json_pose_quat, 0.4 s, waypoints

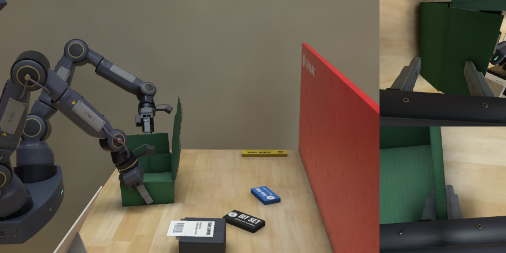R 520 -153 21, 42 3 -91, 6 -100 0, 9. L 501 136 114, 5 -72 -69, 4 -69 72, 65. Base. Camera 665 -1451 649, 0 96 -29, 100 -1 -4
{"right": {"position": [0.520, -0.153, 0.021], "rotation": [0.009, -0.976, -0.031, -0.218], "gripper": 0.009}, "left": {"position": [0.501, 0.136, 0.114], "rotation": [0.390, 0.920, 0.029, 0.013], "gripper": 0.065}, "base": [0.000, 0.000, 0.000]}

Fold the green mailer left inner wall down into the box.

{"right": {"position": [0.520, -0.152, 0.019], "rotation": [0.011, -0.975, -0.028, -0.222], "gripper": 0.000}, "left": {"position": [0.501, 0.096, 0.104], "rotation": [0.308, 0.949, 0.018, 0.059]}}
